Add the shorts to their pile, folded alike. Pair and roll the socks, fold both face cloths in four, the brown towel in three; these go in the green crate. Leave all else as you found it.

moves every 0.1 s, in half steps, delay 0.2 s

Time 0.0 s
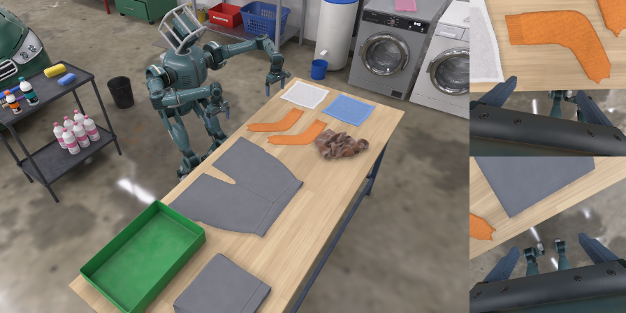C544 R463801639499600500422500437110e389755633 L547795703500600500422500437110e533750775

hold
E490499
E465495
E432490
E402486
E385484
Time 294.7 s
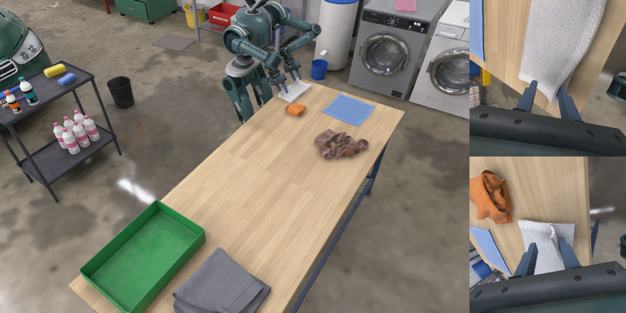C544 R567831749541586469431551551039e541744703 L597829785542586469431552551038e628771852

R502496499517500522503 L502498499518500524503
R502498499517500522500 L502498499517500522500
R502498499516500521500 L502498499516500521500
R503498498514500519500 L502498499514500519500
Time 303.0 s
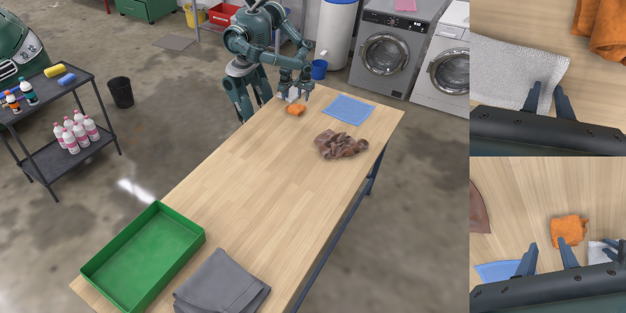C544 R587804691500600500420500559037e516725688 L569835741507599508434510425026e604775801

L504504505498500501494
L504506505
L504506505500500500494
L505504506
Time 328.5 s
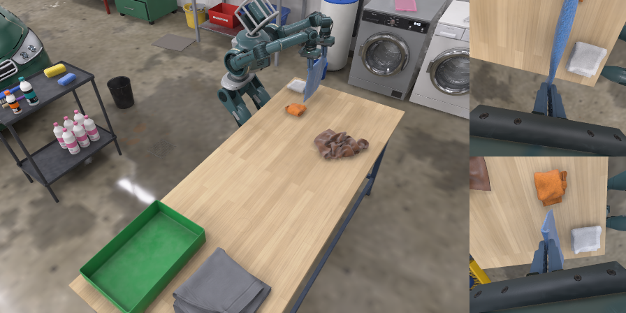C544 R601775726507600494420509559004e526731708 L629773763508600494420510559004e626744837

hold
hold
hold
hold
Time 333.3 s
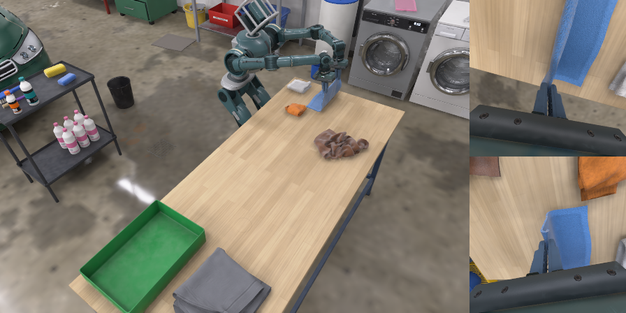C544 R625806709513599490421516558004e542750709 L653805745513599491421516559004e628760823

R511520492499500498500 L511518492499500498500
R510516493 L510518493
R506510495 L506510495499500498500
hold
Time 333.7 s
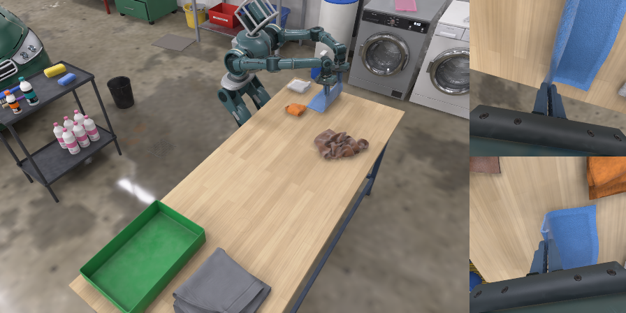C544 R627810707514598490421517558004e544753710 L656809743514599490421517558004e627762821

hold
hold
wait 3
R497500502498500497500 L496502505498500497500
R494502505495500494500 L493502508495500494500
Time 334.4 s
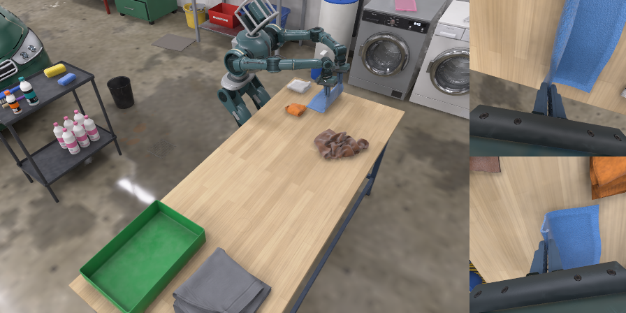C544 R628811706514598490421518558004e545754711 L656810743515598490421518558004e627763820

R490504507494500492500 L490502507494500492500e509492528
R488504507493500490500 L489504508494500492500
R487506510493500490500 L487506510493500490500
R487508510493500490500 L486508511493500490500
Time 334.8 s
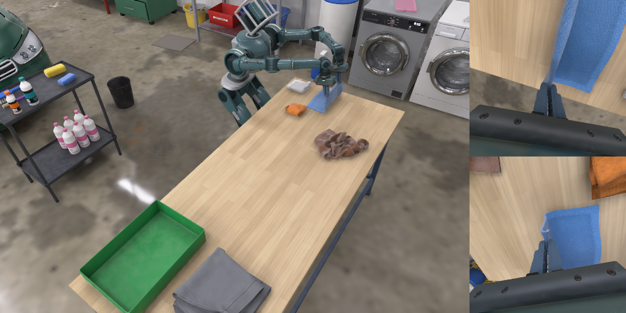C544 R627811707518598487421522558004e542752708 L655810744518597487422522558004e629762824

R487508510492500489500e477478490 L484508512492500489500
R484508512490500487500 L484510512492500489500
R482512513492500489500 L482510513490500490500
R482514513492500489500 L481512514490500490500
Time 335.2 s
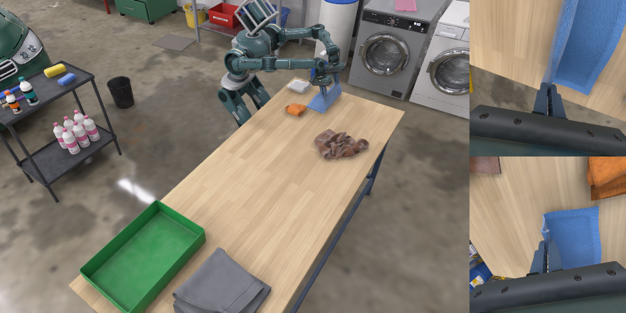C544 R624813709525595481423532556004e537749705 L652812746526595482424531556004e631762831

R482514513492500489500 L481516514492500489500
R481516514492500489500 L481518514492500489500
R481520514492500489500 L481520514492500489500
R480520513492500489500 L481520514492500489500
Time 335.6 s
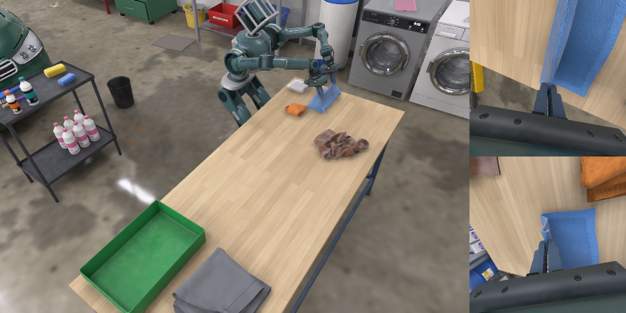C544 R620816712534591475427542554004e532745703 L648815749533591475427541554004e632763838

R480520513492500489500 L481520514492500489500
R482522513492500489500 L482520513492500489500
R484522512493500490500 L484522512493500490500e501502512
R484522512495500494500 L484522512495500494500e500502507
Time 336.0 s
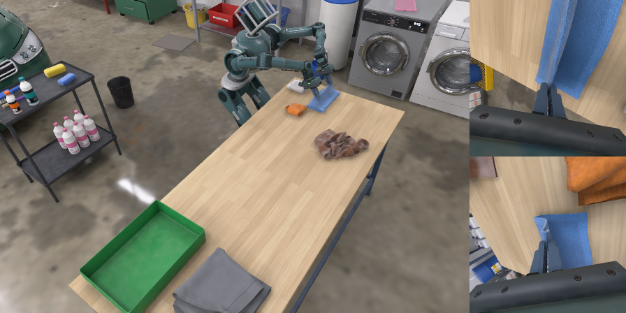C544 R616820715541586470431551551004e530744702 L644819752541586469431551551004e633765843

R486522511496500495500 L486520511496500495500
R487522510 L486522511
R489522508499500498500 L487522510499500498500
R489522508499500498500 L489520508
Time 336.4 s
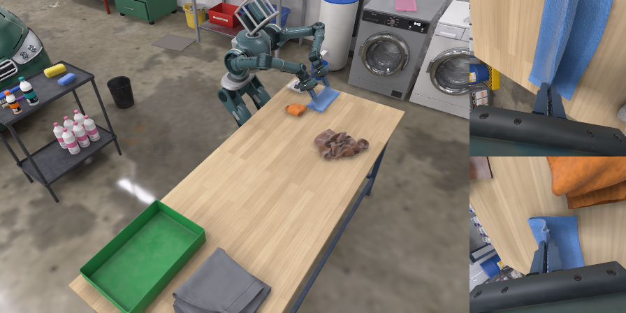C544 R612825718546582466434557548004e530744702 L640824755545582466434557549004e634766845

R490520507 L492518506499500498500
R492516506499500498500 L492518506
R492516503 L492516506499500498500
R492514503499500498500 L495514506
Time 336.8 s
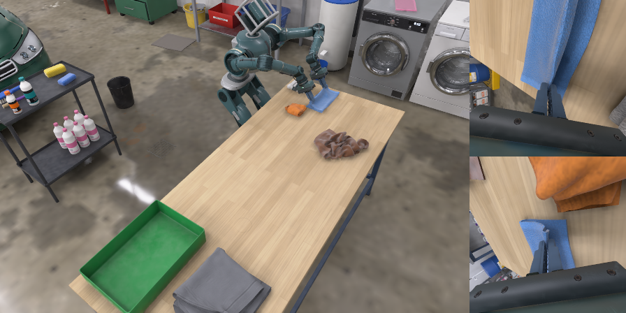C544 R610829720547581466434558548004e531746701 L638828757546582465434558549004e634768846

L497508502500500497500
R498502501
L500500500
hold
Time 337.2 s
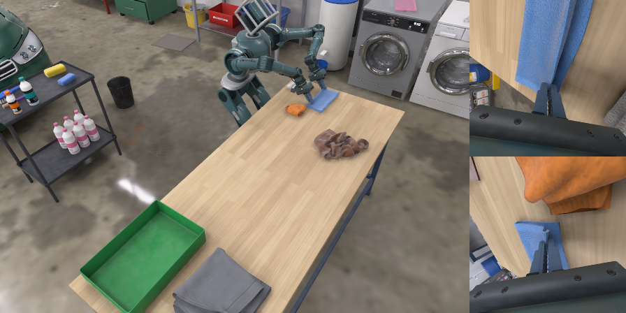C544 R609832721548581465435559548004e531747701 L637831758547581465435558548004e634770846

R502500499500500500510 L500500500498500501510
R503500498500500500504 L503498498498500501504
R503498498 L505496496500498500503
R504496499500500500504 L505496496
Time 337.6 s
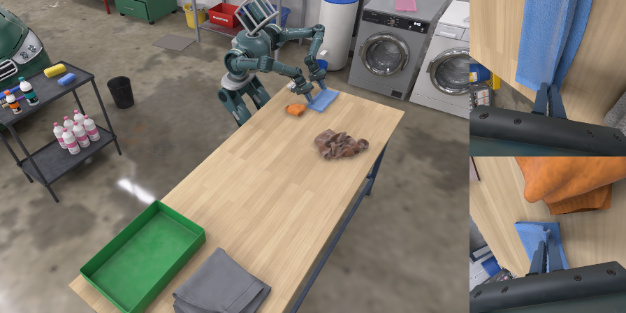C544 R609832720547581465435559548014e531747701 L637831758547581465435558548013e634770847

R504494499500500500513 L503496498499500498509
L502494499
R502496499500502500504 L500494500500500500504
R498496501 L498496501
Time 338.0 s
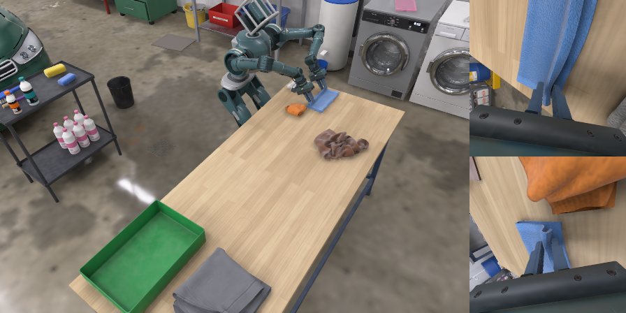C544 R609831720547581465435559548020e531747701 L638830757547581465435559548020e634770846

R495496504500500500504 L495496504500500500503
R489496508 L490496507
R484494512500500500503e498490504 L486496511500500500504
R484494512e496486505 L482496513
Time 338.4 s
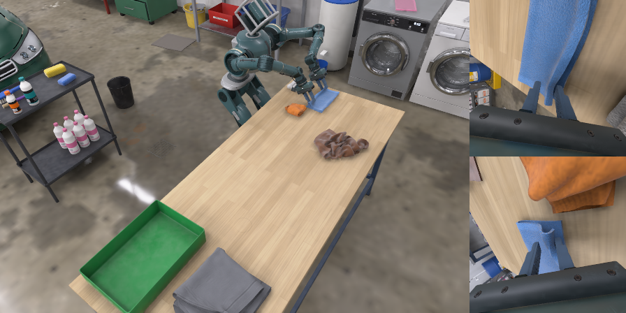C544 R609830720547581465435559548028e531747701 L637829757547581465435559548027e634769846

R484494512 L484494512
R487494510502500503500 L487492510502500503500
R490492507505500506503 L490492507505500506503
R494490505506500508500 L494490505506500508500
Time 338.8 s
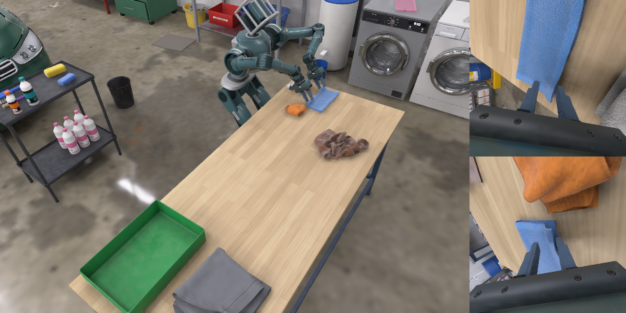C544 R606829723547581465435559548031e530744702 L634828760547581465435559548031e634769848

R495488504507500510500 L495488504507500510500
R495486504508500511500 L495486504508500511500
R495484504507500510500 L497486502508500511500
R497484502507500510500 L498484501507500510500
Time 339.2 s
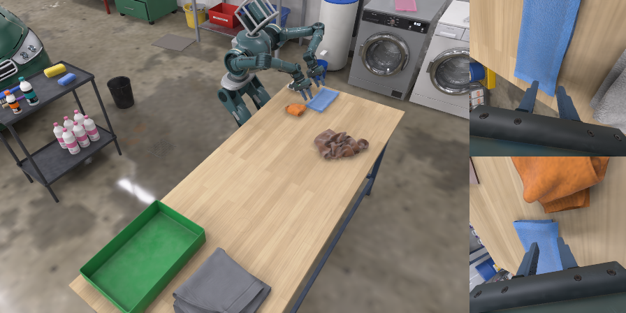C544 R604827724542585468432553551034e529743702 L632826761543585468431553550034e634767848

R498486501507500510500 L498484501506500508500
R500492500 L498492501504500505500
hold
L500500500
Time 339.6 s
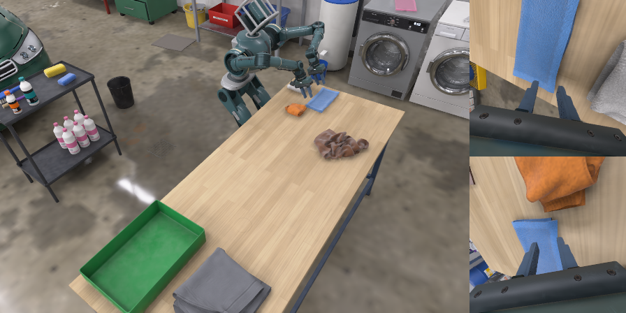C544 R603824725535590474428544554034e527742701 L632822762536590473428545553034e634765848

hold
R500498500
R496492498501500502500 L500494500501496504500
R492486496504498505500 L500488497500490507500
R491482494505498506500 L501486494502486509500e498486491
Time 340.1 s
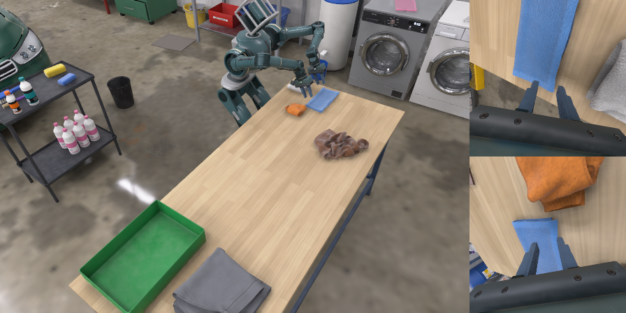C544 R603823725535590474428544554034e527742701 L631822762535590474427544553034e634765848

R491480492505500506500 L501486494502486509500
R488478491506500508500 L501484494500484510500
R486476491506500508500 L500482493501484512500
R486476491506500508500 L498482491502482513500
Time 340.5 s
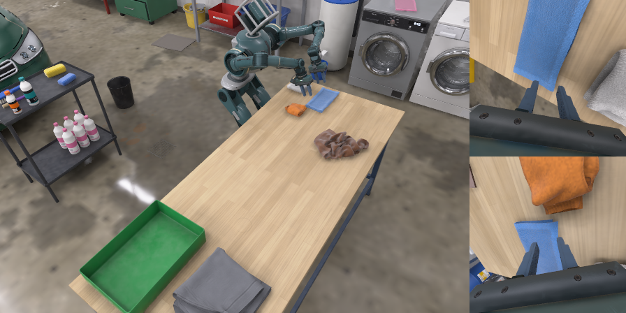C544 R601819723531592477426539555034e524741700 L632819761531592478419538545034e633763846

R483478488506500511500 L497482490502480513500
R480478487507500510500 L499486488501480514500
R479480486507500510500 L499490486501478514500
R477484482506500508500e478494494 L498494484502476513500
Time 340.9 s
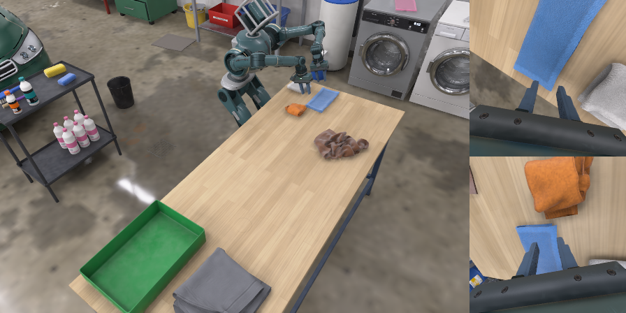C544 R598814721525595481423531556034e520740698 L631815759525595483411530534034e633761842

R474486482505500506500 L497498482501472512500
R471486482505500506500 L496500481500468510500
R471486482505500506500 L494500475500466507500
R470486477505500506500 L491500472500466507500
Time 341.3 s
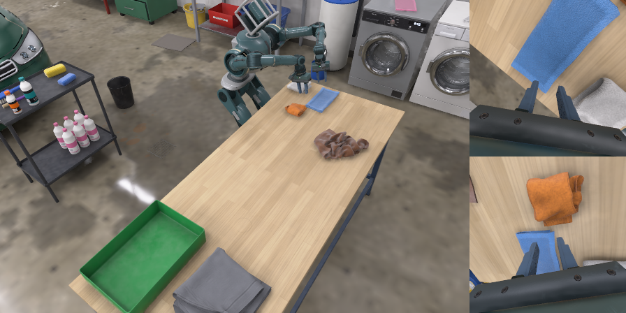C544 R592810717519597486422524557034e515739696 L631814755519597488403520515034e632762837

R468486477503500508500 L490502470500466507500e488494461
R466488475503500508500 L489502466500464507500
R466488475505500506500 L490502463500464507500
R462490473505500506500 L487504460499464508500
